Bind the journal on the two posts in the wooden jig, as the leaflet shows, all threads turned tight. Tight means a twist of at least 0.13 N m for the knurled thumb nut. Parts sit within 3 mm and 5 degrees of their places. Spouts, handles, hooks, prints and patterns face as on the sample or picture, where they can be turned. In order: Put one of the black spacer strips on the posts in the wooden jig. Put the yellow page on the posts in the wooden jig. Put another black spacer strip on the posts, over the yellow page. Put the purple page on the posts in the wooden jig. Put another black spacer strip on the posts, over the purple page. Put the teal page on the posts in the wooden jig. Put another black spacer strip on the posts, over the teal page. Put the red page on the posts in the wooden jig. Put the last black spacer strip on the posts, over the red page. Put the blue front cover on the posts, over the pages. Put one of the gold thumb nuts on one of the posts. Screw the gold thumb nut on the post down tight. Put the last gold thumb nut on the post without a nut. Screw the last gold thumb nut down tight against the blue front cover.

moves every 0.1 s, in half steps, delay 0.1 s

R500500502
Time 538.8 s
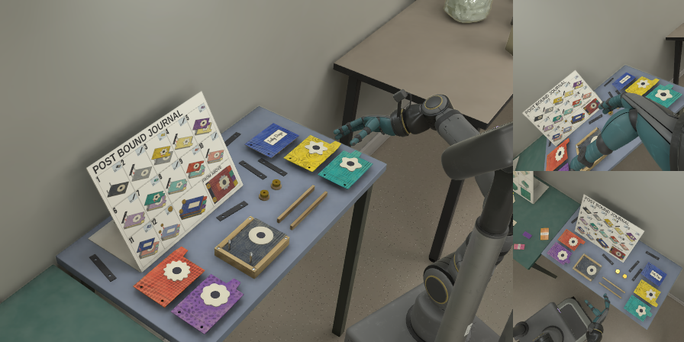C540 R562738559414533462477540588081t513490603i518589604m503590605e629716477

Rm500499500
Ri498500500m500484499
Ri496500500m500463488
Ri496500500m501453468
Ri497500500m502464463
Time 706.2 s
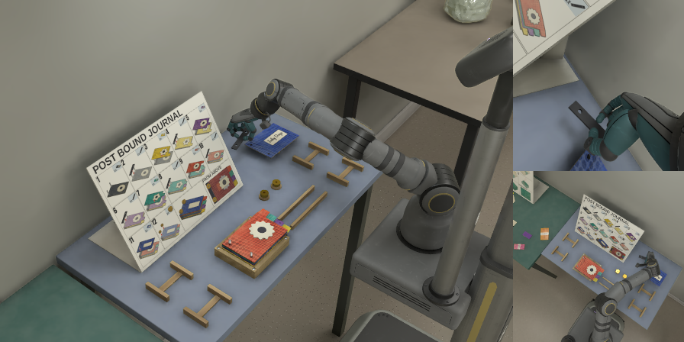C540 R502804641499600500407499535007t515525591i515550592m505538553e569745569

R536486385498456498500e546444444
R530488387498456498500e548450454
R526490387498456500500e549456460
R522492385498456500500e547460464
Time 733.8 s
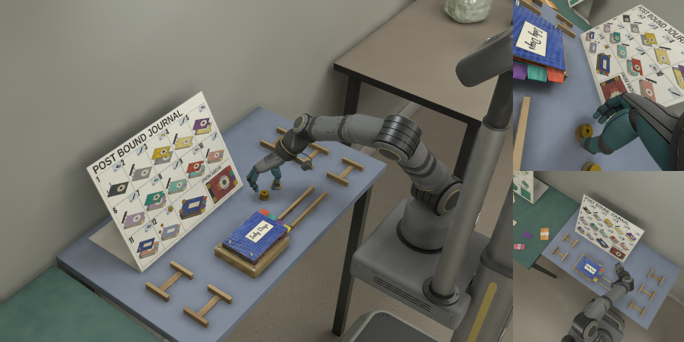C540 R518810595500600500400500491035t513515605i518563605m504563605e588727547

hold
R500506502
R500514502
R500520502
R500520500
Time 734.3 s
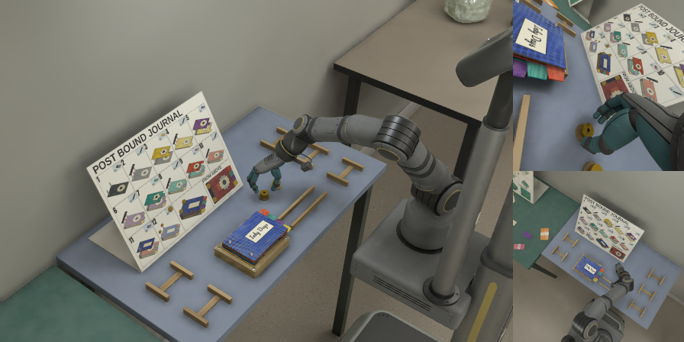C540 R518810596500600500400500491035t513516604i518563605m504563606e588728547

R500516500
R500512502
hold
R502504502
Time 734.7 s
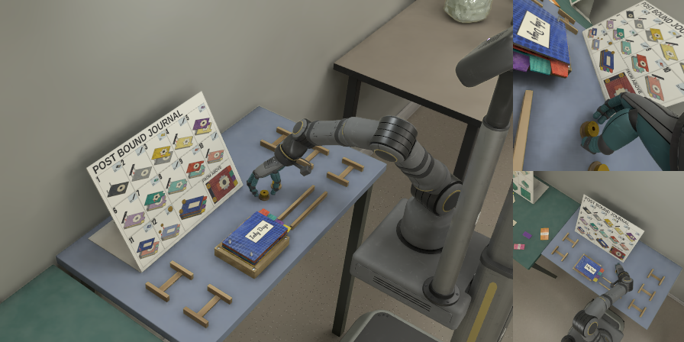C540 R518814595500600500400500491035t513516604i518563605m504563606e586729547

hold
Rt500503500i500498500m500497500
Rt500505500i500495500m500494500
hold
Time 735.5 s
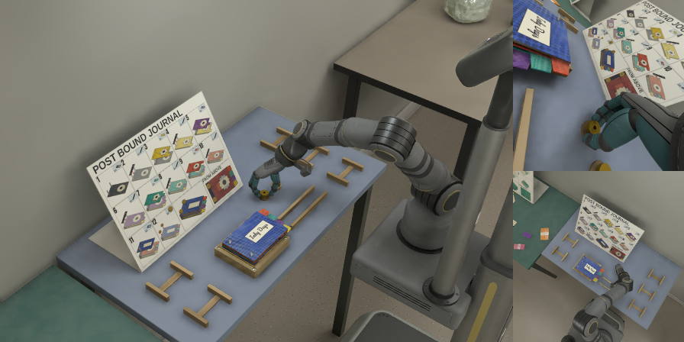C540 R519815595500600500400500491021t513522605i518556605m504555606e586729548

Rt499500500i500495500m500500499
Rt500504499i500498500m500498499
R500500502t500510497i500495498m500496498
Rt501516496i499492497m500494498
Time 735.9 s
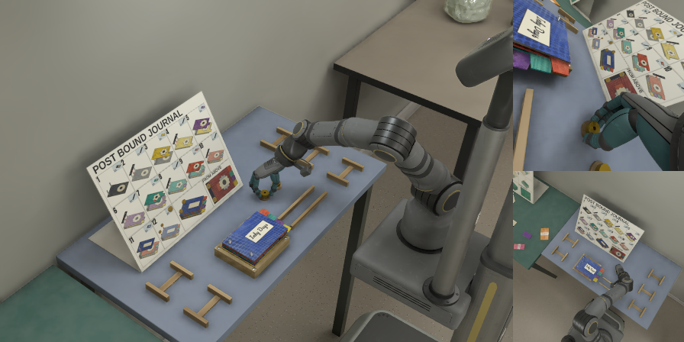C540 R518815595500600500400500491019t513522605i518553606m504553606e586729548

Rt501512497i499494498
Ri499493498m500494498
Ri500493498
hold
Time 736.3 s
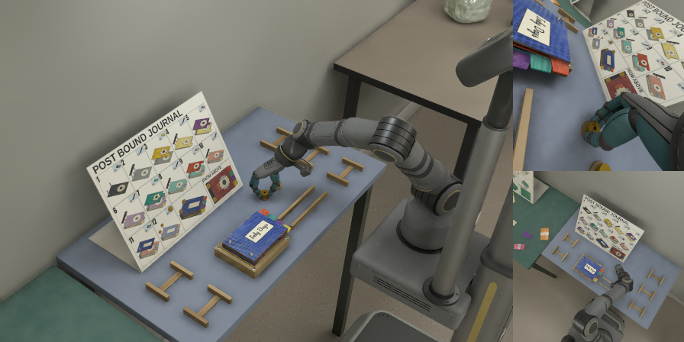C540 R518815595500600500400500491016t513524604i517553605m503552606e586729548

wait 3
R500492502
R502482500e506498492
R504466498500492500500e514492496
R508454496500482500500
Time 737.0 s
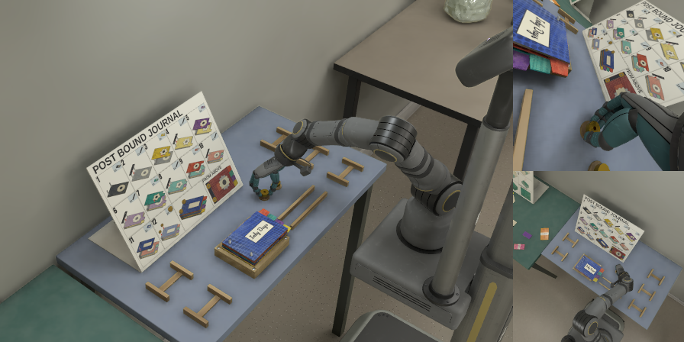C540 R518814595500600500400500491016t513524605i518552605m503552606e586729547

R516446487500470500500
R525446479500460500500t500513496i499492497
R537454469500456500500t500515495i499491497m501493497
R543464465500454498500t500517495i499490497
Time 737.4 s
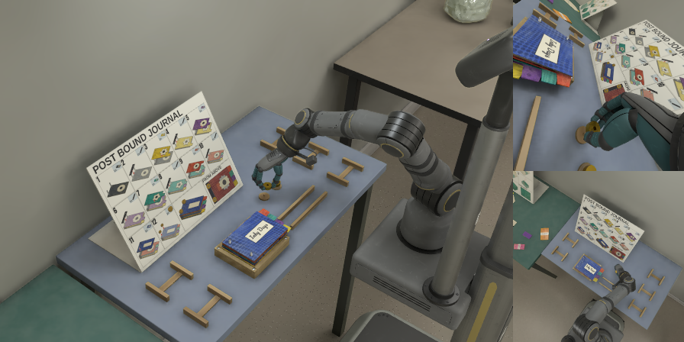C540 R521805593500600500403500476016t513524605i518552605m503552606e591725548

R545474460500452498500i500491497e538478511
R547480460500452498500e534482509
R549486458498452500500t501516495e536482511
R549490456498454500500
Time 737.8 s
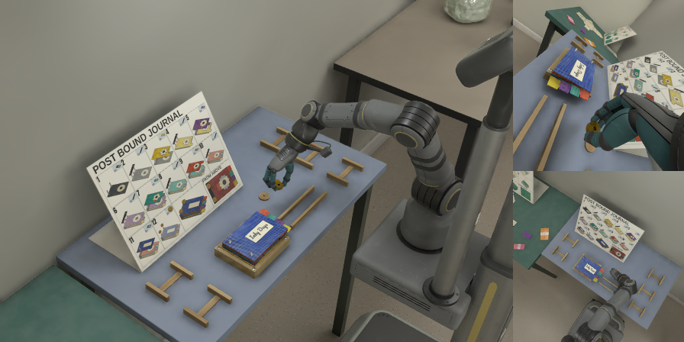C540 R528800587500600501414500449016t513524604i518552605m504552606e599721551

R551492456498454500500
R550494454500454500500
R550496454500460498500t501515495i499492497e547484516
R547498458500468498500t501516495i499491497e542488511
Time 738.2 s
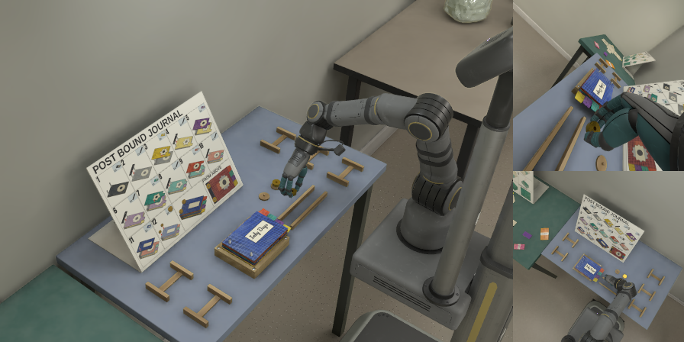C540 R537798579500600500432500427016t513524604i518552605m504552606e606717554

R533498473e528492503
Rt501512497i499494498m500494498e514496502
R504498498498498500500
hold
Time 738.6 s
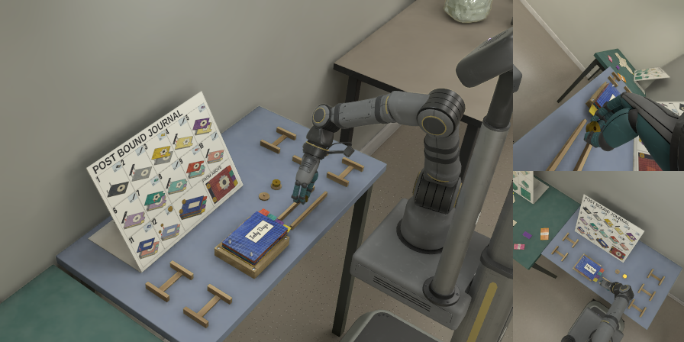C540 R544798573500600500443500418016t513524604i518552605m504552606e612716555

Ri500494498
hold
B500501500
R500500502 B500507500
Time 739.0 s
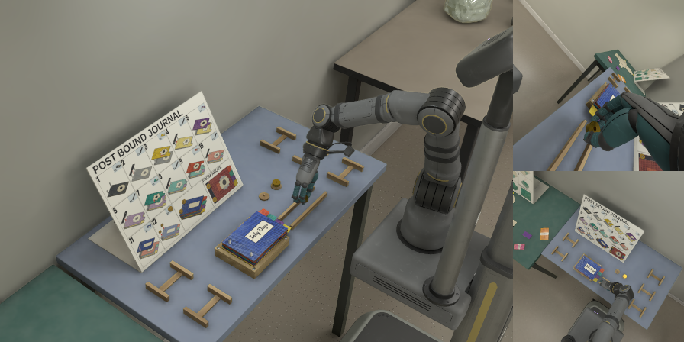C540 R544798573500600500443500418016t513523605i517552605m503552606e612715556

B500519500
B501534500
B501546500
B502555499
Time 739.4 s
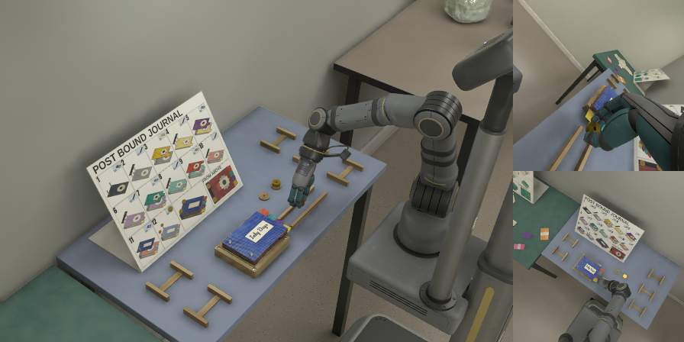C540 R540798567500600499443499418016t513523605i518552605m503552606e608715550

B502560499
B502562499
B501560500
B501556500
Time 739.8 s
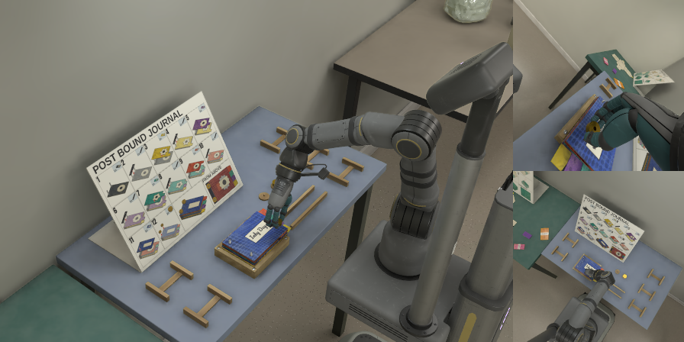C540 R524798548500600500443500418016t513523605i518552605m503552606e592715531

B501548500
B501537499
B501523500
B500510500
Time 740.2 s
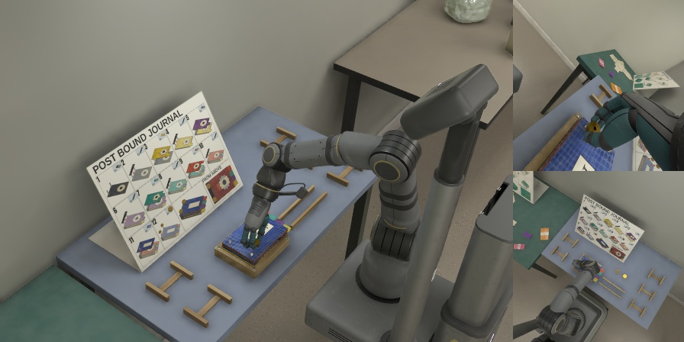C540 R510798531500600500443500418016t513523605i518552605m503552606e579715514

hold
hold
hold
hold
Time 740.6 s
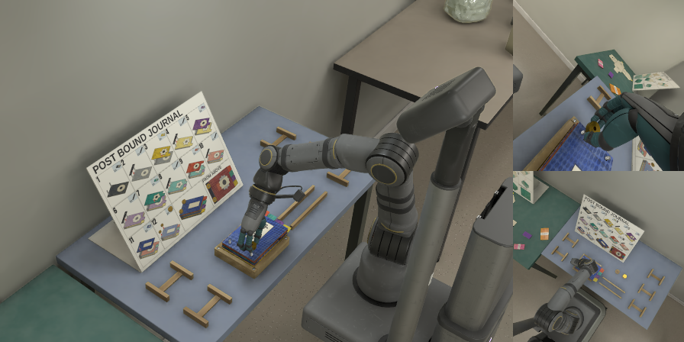C540 R509798530500600500443500418016t513523605i518552605m503552606e578715512

hold
hold
R500506500
R500512500
R500514500
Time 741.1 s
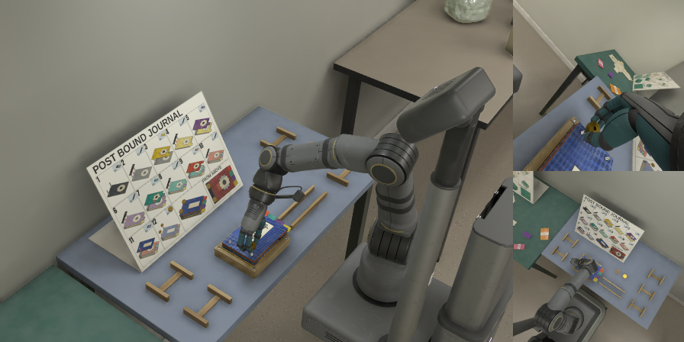C540 R509798529500600500443500418016t513523605i518552605m503552606e578715512

R500512502
hold
hold
R500500500
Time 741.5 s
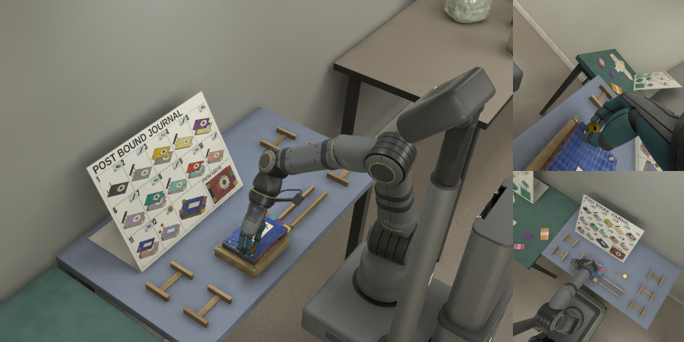C540 R509801529500600500443500418016t513523605i518552605m503552606e577715513

hold
hold
hold
R502500502
R502502502
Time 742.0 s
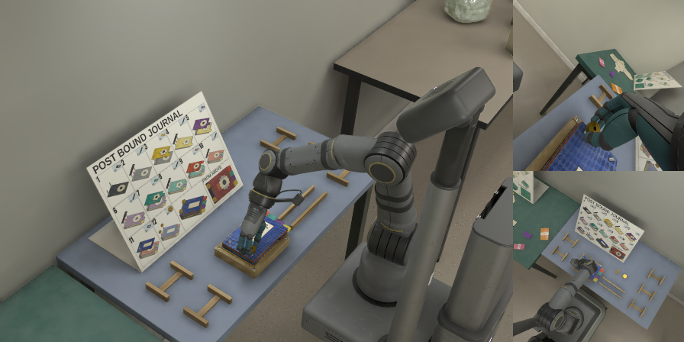C540 R509801529500600500443500418016t513523605i518552605m503552606e577715513

R500504502
R500508502
R500508502
R500506502
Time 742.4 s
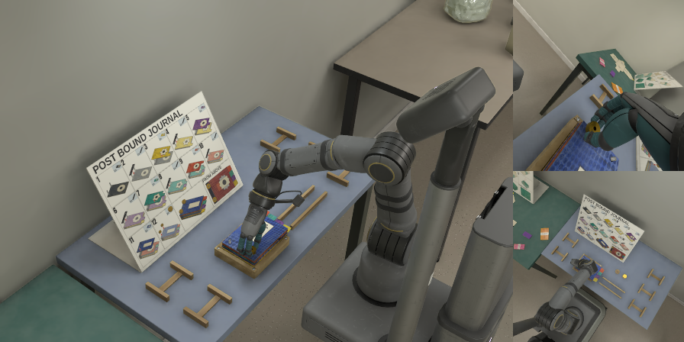C540 R509802529500600500443500418016t513523605i518552605m503552606e577716514

hold
hold
hold
Re494502486
Re479510463
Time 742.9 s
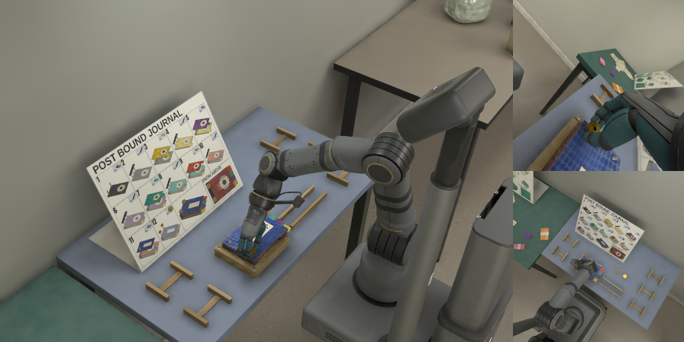C540 R509802529500600500443500418016t513523605i518552605m503552606e576716513

Re466520441
Re458528429
Re454534428
Re452540430
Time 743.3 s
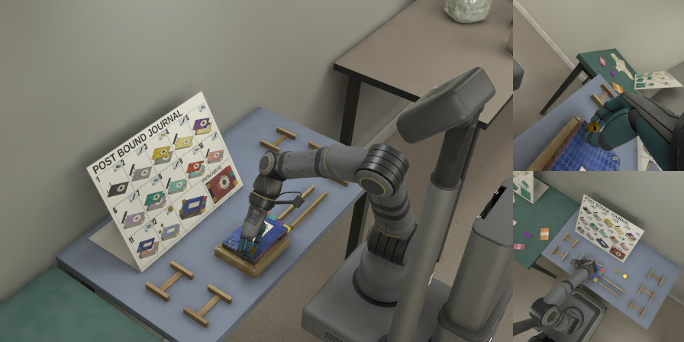C540 R509802529500600500443500418016t513523605i518552605m503552606e571719505

Re450548434
Re460542447
hold
R500500502500500500500
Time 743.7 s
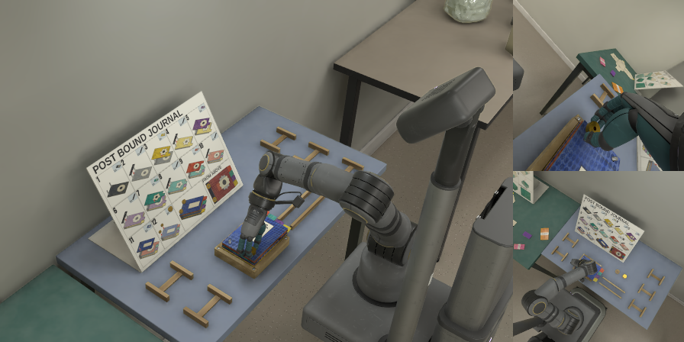C540 R509802529500600500443500418016t513523605i518552605m503552606e563726493

hold
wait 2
R500500502
R500502502t500511497i500495499
R500504502
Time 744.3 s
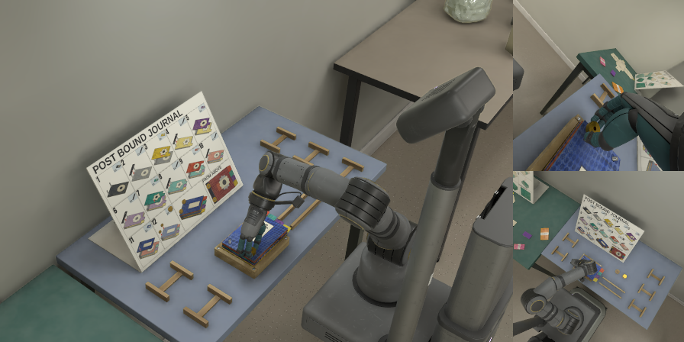C540 R509803529500600500443500418016t513523605i518552605m503552606e562727492

Rt500508498i500496499m500496498
Rt500503499i500499499m500499499
Rt500499500i500500499m500501500
Rt500499500i500501500m500501500
Rt500498500i500502500m500502500
Rt500498500i500502500m500502500
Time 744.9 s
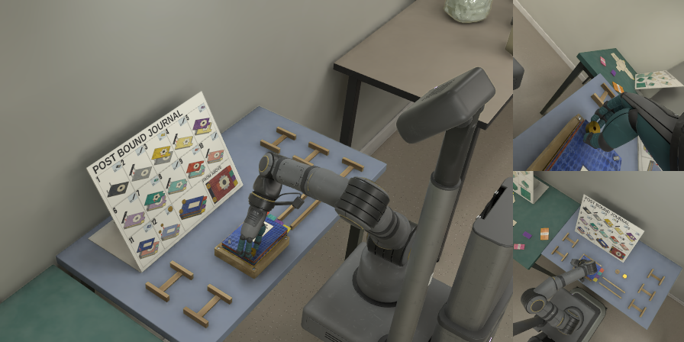C540 R509803529500600500443500418020t513521605i518554605m503554606e562727492

Rt500495500i500505500m500507500
Rt500497500
Ri500504500
Rm500501499
R500500502500498500500
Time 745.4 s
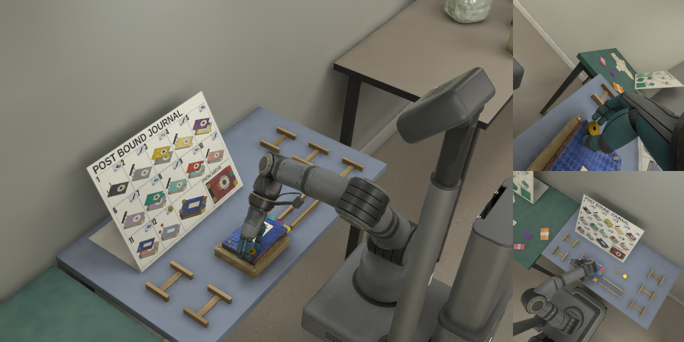C540 R509803529500600500443500418029t513518605i518558605m503560606e562727492

R500500502500486500500
R502500502500470500500t500501500
R502500502500442500500e469504529
R500500502500416500500
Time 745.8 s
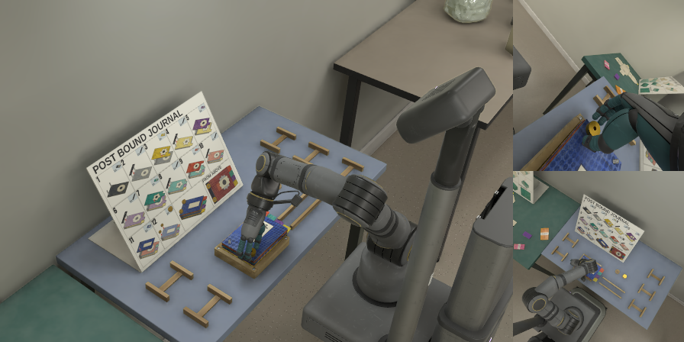C540 R509803529500600500449500414029t513518605i518560605m503560605e561727494

R500500504498396500500
R500500504498388498500e468502559
R500500504498388498500e482492565
R500498504500394500500t500503500i500498500m500498500e492490562
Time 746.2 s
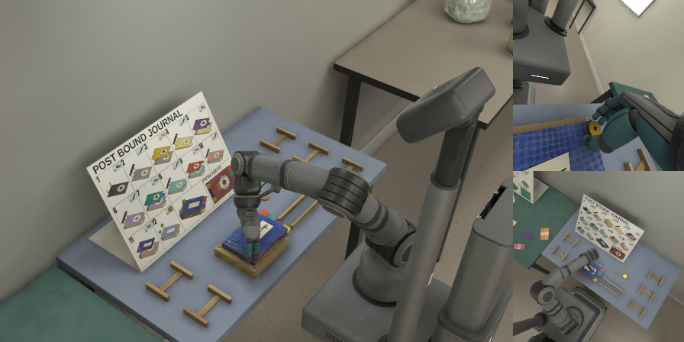C540 R509804529501600500512500401029t513519605i518560605m503560605e553729501

R498496506500416502500t500505500i500496500m500496500e495492544
R498498504500440502500t500505500m500496500
R500498504500468500500t500505500i500496500m500496500e496498514
R502500502500486500500t500504500i500496500m500496500
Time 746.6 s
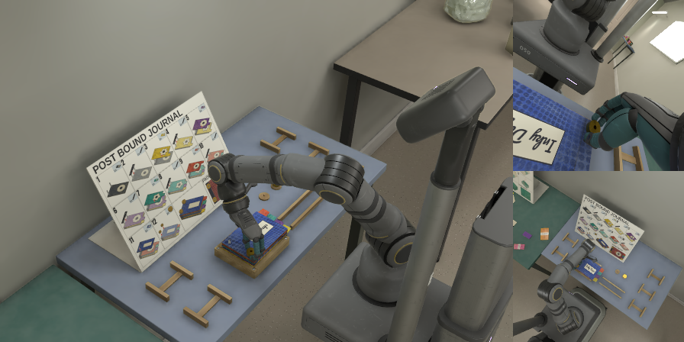C540 R509803530500600500555500417022t513523605i518557605m503557605e552727510

Rt499500500i500501500m500496500
R500500502t500503499i499498500m501500500
Rt500509497i499495498m501499499
R500500502500504500500t501508498i499495499
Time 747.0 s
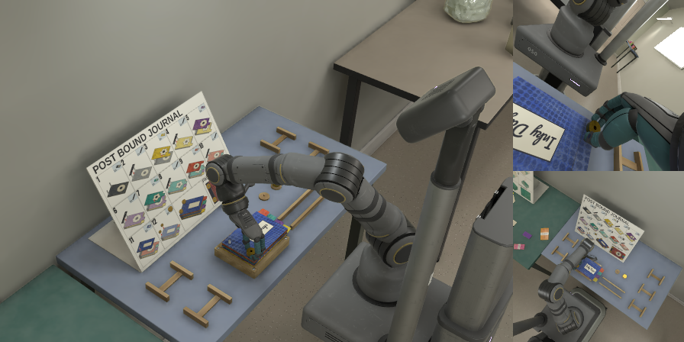C540 R509803530500600500561500420019t513524605i518556605m503555605e552727511

R500500502500516500500t500506498i500497499m500498499e506494510
R502500502500534500500t500507498i500496499
R502500502500564500500t501508498i500495499m500497499
R502500500500592500500
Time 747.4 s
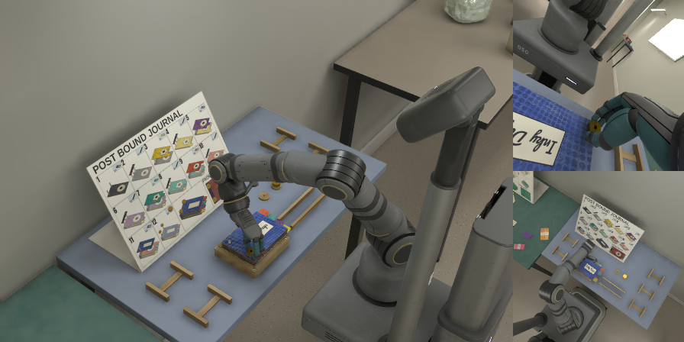C540 R509803530500600500553500416018t513525604i518556605m504555605e553726512

R502500500500612500500t502509498i499494499
R500500500500622500500
R500500500500624500500t501510497i499494498m500496499
R500500500500626500500t501511497i500492498
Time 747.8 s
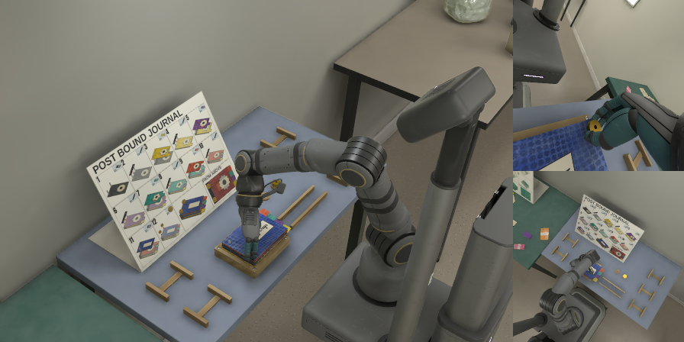C540 R509804530500600501485501401017t513526604i518555605m503555605e563720515

R500500500500626500500t501512496i500492497
R500502500500626500500
R498500500500624502500i499493498
R498498500500620502500m500495498
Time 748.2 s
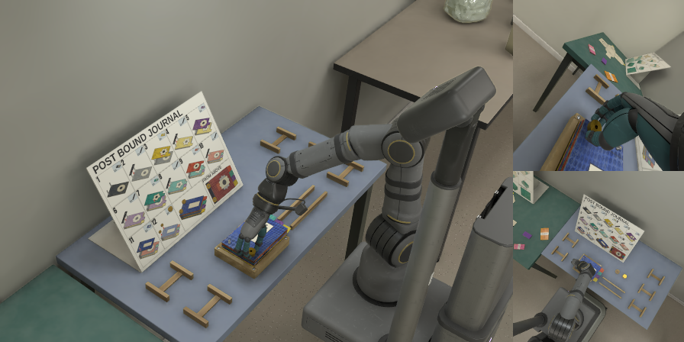C540 R510804529502600500420502439016t512526604i518555605m503555605e587714526

R496498502500606504500
R496498502502592504500
R496498502502582502500
R496498502500580500500e499502418
